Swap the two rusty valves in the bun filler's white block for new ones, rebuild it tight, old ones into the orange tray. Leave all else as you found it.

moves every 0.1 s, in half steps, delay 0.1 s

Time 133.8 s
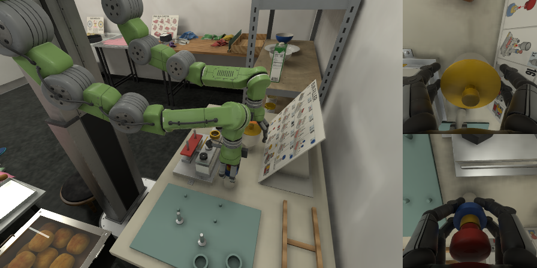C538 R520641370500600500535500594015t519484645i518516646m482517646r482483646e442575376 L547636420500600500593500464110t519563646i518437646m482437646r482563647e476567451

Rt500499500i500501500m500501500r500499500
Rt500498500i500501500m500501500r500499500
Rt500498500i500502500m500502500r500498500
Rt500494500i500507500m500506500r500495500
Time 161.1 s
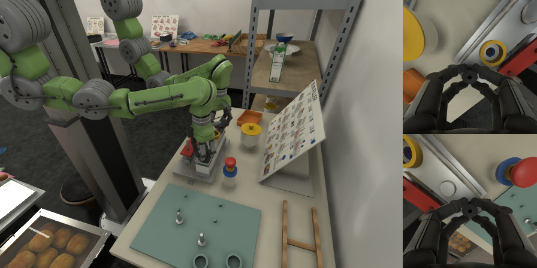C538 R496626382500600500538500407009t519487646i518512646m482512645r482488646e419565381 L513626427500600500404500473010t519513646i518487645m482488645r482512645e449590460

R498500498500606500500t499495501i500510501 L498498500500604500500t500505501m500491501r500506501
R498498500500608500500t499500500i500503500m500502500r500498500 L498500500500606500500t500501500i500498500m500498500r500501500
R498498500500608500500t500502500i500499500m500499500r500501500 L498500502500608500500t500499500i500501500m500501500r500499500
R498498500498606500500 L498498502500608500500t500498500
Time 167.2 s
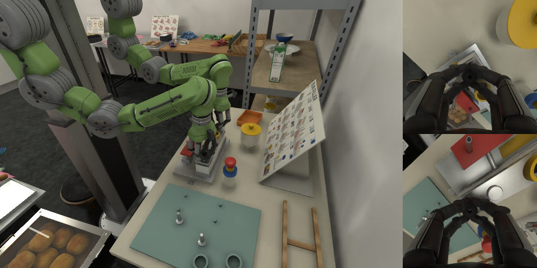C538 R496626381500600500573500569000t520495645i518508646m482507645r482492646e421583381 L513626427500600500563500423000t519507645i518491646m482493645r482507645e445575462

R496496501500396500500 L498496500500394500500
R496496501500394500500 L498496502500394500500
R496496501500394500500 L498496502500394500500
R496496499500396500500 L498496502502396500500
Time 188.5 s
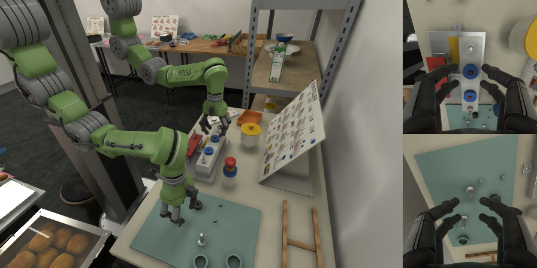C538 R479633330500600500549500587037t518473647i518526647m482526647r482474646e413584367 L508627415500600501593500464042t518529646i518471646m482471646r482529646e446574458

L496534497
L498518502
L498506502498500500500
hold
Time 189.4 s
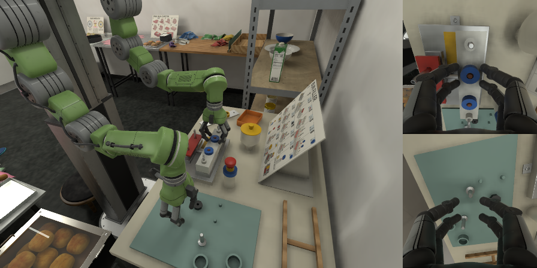C538 R479633330500600500549500587037t518473647i518526647m482526647r482474646e413584367 L508633413500600500593500464034t518524646i518474646m482474646r482526646e445578458

Lt500490500i500511500m500511500r500489500
Lt500495500i500504500m500504500r500496500
Lt500501500i500499500m500498500r500496500
Lt500496498i500504498m500504498r500497498
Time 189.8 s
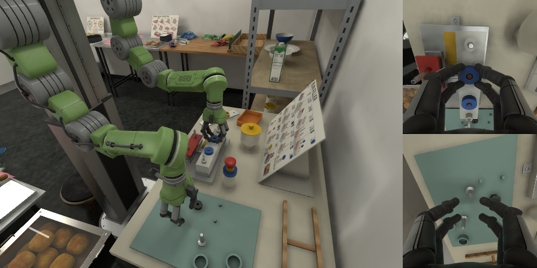C538 R479633330500600500549500587037t518473647i518526647m482526647r482474646e413584367 L508633413500600500593500464016t518515647i518483647m482483647r482516647e445577458

Lt500492496i500511496m500511496r500491496
Lt500487495i500517494m500518493r500485494
hold
Li500513495m500515494
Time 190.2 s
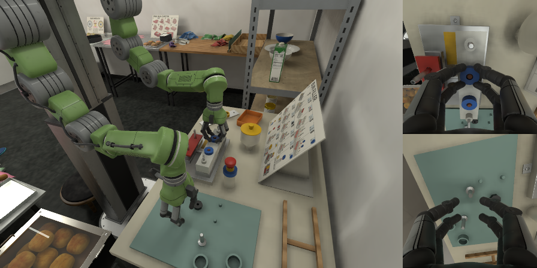C538 R479633330500600500549500587037t518473647i518526647m482526647r482474646e413584367 L508633413500600500593500464011t519513646i518486645m482485645r482514645e445578458

Lm500514495
hold
L500498502
hold
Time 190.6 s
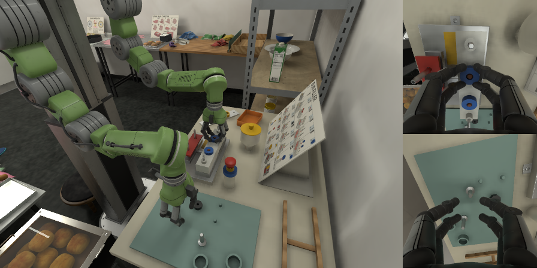C538 R479633330500600500549500587037t518473647i518526647m482526647r482474646e413584367 L508633413500600500593500464010t519513646i518487645m482485646r482513645e445578458

hold
L498482502
Re502502498 L498464502e502480498
L498456502
L500456502
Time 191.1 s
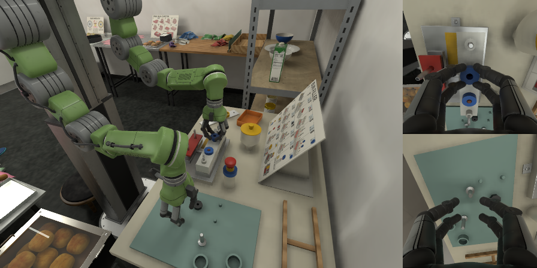C538 R479633330500600500549500587037t518473647i518526647m482526647r482474646e413585367 L508629413500600500593500464011t519513646i518486645m482486646r482513645e445576458

L500456510
L503456523
L509460548
L519468574
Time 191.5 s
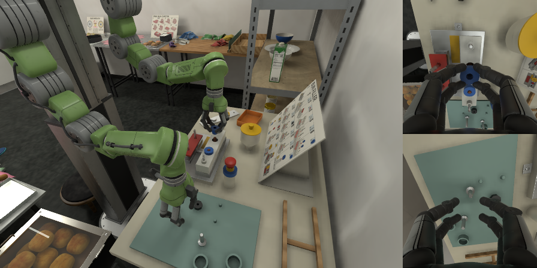C538 R479633330500600500549500587037t518473647i518526647m482526647r482474646e413585367 L509620416500600500593499464011t519513646i518486645m482486646r482513645e445572459

L534484592
L550500597
L566520587
L576540572
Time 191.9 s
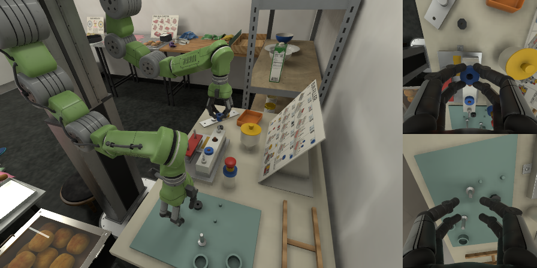C538 R479633331500600500549500587037t518473647i518526647m482526647r482474646e413585367 L518616436500600499593500464011t519513646i518486645m482486646r482513645e449570464

L575562554t498491496i501514494m501514494r501488495
L569578539i501514494m501514494r501488495
L551586524i501514494m501514494r501488495
L532586513i501513495m501514495r501488495
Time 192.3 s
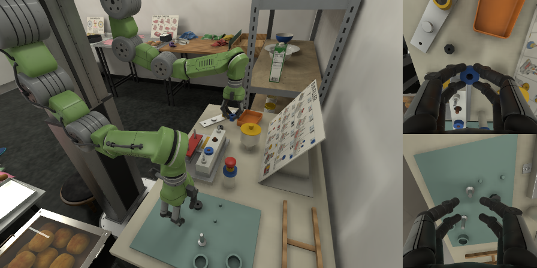C538 R479633330500600500549500587037t518473647i518526647m482526647r482474646e413585367 L534631447499600500593501464011t519513646i518486645m482486646r482513645e460573465

L516574504i501513495m501514495r501488495
L506560501i501513495m501514495r501488495
L500542500i501513495m501514494r501488495
L498530500i501513495m501514494r501488495
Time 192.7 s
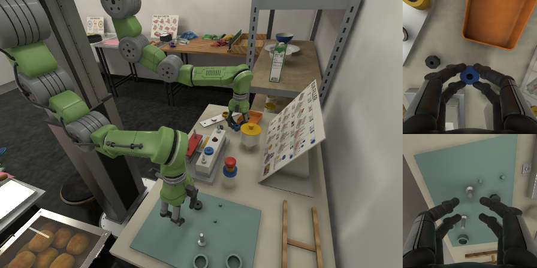C538 R479633331500600500549500587037t518473647i518526647m482526647r482474646e413585367 L537645448499600500593501464011t519513646i518486645m482486646r482513645e463575465

L498516498i501513495m501514494r501488495
Li501513495m501514494r501488495
L498498500i501513495m501514494r501488495
Li501513495m501514494r501488495
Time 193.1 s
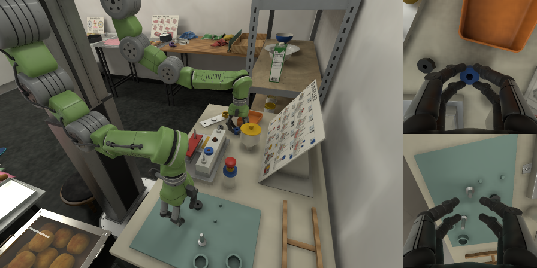C538 R479633331500600500549500587037t518473647i518526647m482526647r482474646e413585367 L537649448500600500593500464011t519513646i518486645m482486646r482513645e462577465

Lt499493497i501510496m501510496r501491496
Lt500498499i500503499m500504499r500497499
Lt500501500i500499500m500499500r500501500
Lt500501500r500501500
Lt500502500i500498500m500498500r500501500
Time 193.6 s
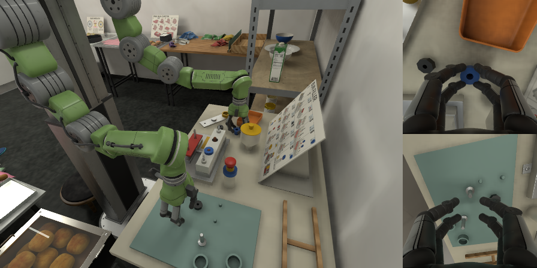C538 R479633331500600500549500587037t518473647i518526647m482526647r482474646e413585367 L537649448500600500593500464013t519514646i518485646m482485646r482515646e462577465

Lt500502500i500498500m500498500r500502500
Lt499506500i500494500m500494500r500506500
Lt499511500i500489500m500489500r500511500
Lt499509500m500491500
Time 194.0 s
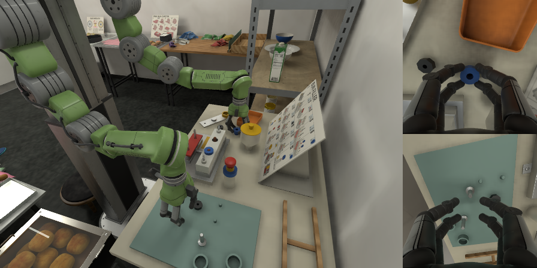C538 R479633331500600500549500587037t518473647i518526647m482526647r482474646e413585367 L537649448500600500593500464019t519517646i518482646m482482646r482517646e462577465

Li500495501m500495501r500506501
hold
hold
hold
hold
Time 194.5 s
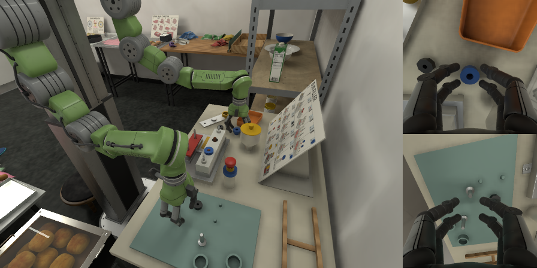C538 R479633331500600500549500587037t518473647i518526647m482526647r482474646e413585367 L537649448500600500593500464036t518526646i518474647m482474647r482527647e462577465

L498496502
L498480502
L496460501
L488440500
L474428498
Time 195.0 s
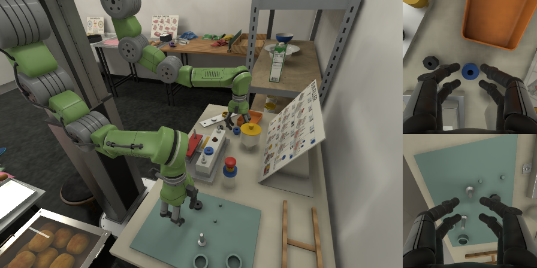C538 R479633331500600500549500587037t518473647i518526647m482526647r482474646e413585367 L537643448500600500593500464036t518526646i518474647m482474647r482527647e461576465

L448424494
L425424488
L409432476
Re502502498 L405444461e435484502
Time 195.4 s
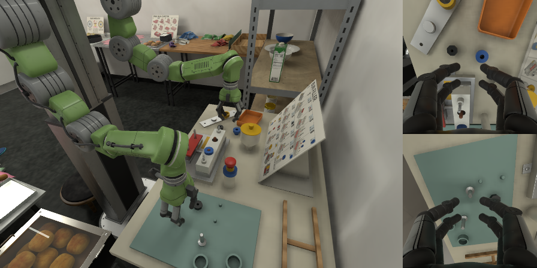C538 R479633331500600500549500587037t518473647i518526647m482526647r482474646e413585367 L525627446501600500593499464036t518526646i518474647m482474647r482527647e452574466

Re502504498 L412460438e450484498
L426476416
L451494399
R500502500 L474510391
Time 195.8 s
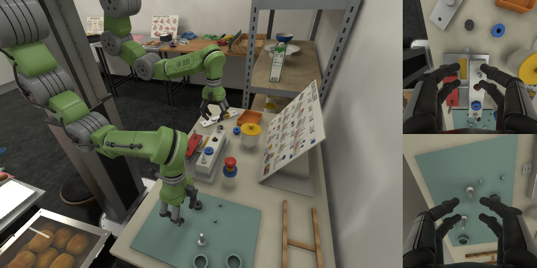C538 R479633330500600500549500587037t518473647i518526647m482526647r482474646e413585367 L507620429501600500593499464036t518526646i518474647m482474647r482527647e440572465

R500512502 L493524398
R497522504500498500500 L503534415
R497528504 L502538446
R498530502 L500538474
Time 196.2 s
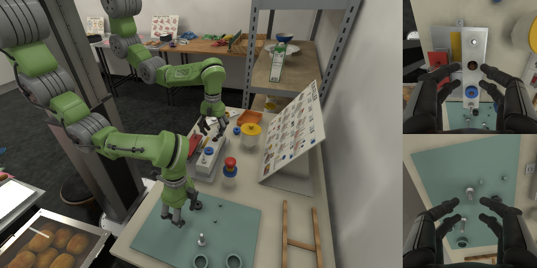C538 R479637331500600500548500588037t518473647i518526647m482526647r482474646e413586368 L507625412500600501593500464036t518526646i518474647m482474647r482527647e445574458

R498524502 L499534492
R497518504 L498528500
L498514502
L500504500
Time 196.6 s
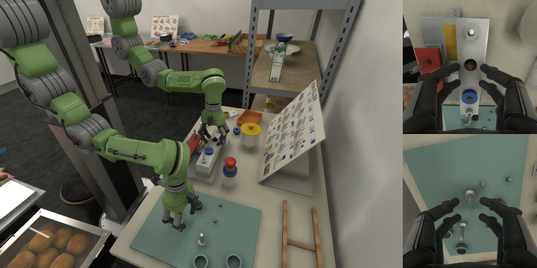C538 R479642331500600500548500588037t518473647i518526647m482526647r482474646e412587368 L506632409500600500593500464036t518526646i518474647m482474647r482527647e446576456

hold
hold
Rt500503500i500497500m500497500r500502500 L498498502t500498501i500503500m500504500r500497500
Rt500506500i500495500m500495500r500505500 Lt500496501i500505500m500506500r500495500
Ri500495500m500495500 Li500505500r500495500
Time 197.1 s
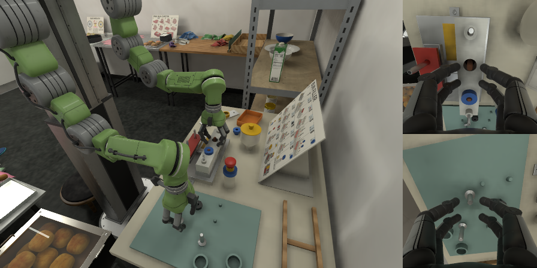C538 R479642331500600500548500588032t518476647i518524647m482524647r482476646e412587368 L507633409500600500593500464033t518525647i518476647m482477647r482524647e446577456

Rt500506500i500495500m500495500r500505500 Lt500494500i500505500m500506500r500495500
Rt500506500i500495500m500495500r500505500 Lt500494500i500505500m500506500r500495500
Rt500506500i500495500m500495500 Lt500494500i500505500m500506500r500495500
Rt500506500i500495500m500495500r500505500 Lt500494500i500505500m500506500r500495500
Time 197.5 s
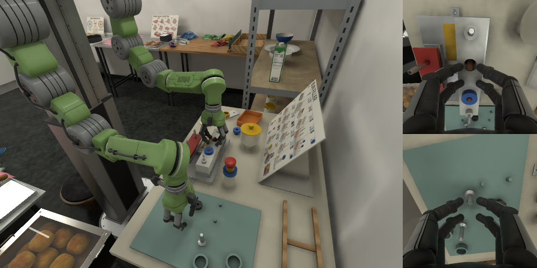C538 R479642331500600500548500588021t518483647i518519647m482519647r482481646e412587368 L507633409500600500593500464021t518518647i518481647m482483647r482519647e446577456

Rt500506500i500495500m500495500r500505500 Lt500494500i500505500m500506500r500495500
Rt500505500i500495500m500495500 Lt500494500i500505500r500495500
Ri500495500m500495500r500505500 Li500505500r500495500
Ri500499500m500499500r500502500 Lt500497498i500504498m500504498r500496498
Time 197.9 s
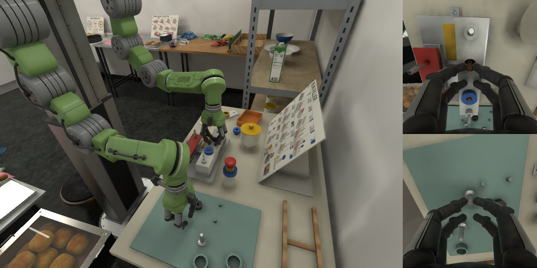C538 R479642331500600500548500588010t518489647i518514647m482513647r482486646e412587368 L507632409500600500593500464010t518512647i518486647m482489647r482514647e446577456

Rt500505497i500493497m500494497r500506498 Lt500493496i500510495m500510495r500491496
Rt500510495i500487494m500489494r500510495 Lt500489495i500515493m500515493r500487494
Rt500512494i500483492m500485493r500514493 Lt500489495i500516493m500513494r500488495
Rm500489495 Lt500489495m500511495
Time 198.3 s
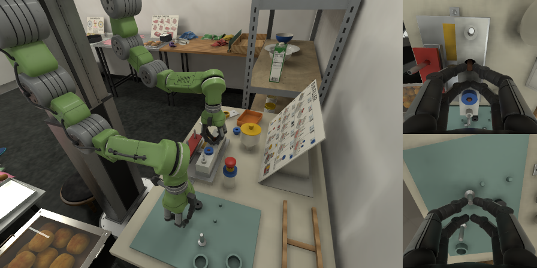C538 R479642331500600500548500588007t518490646i518513646m482505643r482493644e412587368 L507633409500600500593500464007t518511646i518488646m482496644r482507644e446577456

Ri500483493r500509496 Li500516493
Lr500490495
Rt500510496i500486494m500494497r500507497
Rt500506498i500491497m500499500r500502500
R498496502t500505498i500493497m500500501r500500501 L498496502
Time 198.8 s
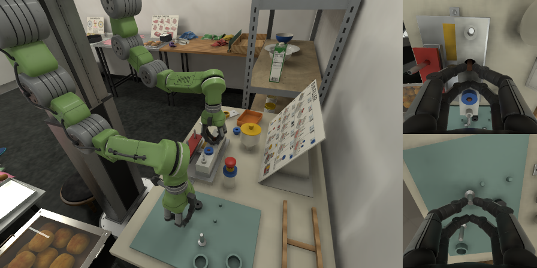C538 R479642331500600500548500588007t518490646i518513646m482505643r482493644e412587368 L507633409500600500593500464007t518511646i518488646m482496644r482507644e446577456

R500480502 L498482502
R502460502m500499500r500501499 L498464502
R504440513498502500500 L500456502
R508428528500504500500t500506498i500491497m500498499r500502499 L500454502
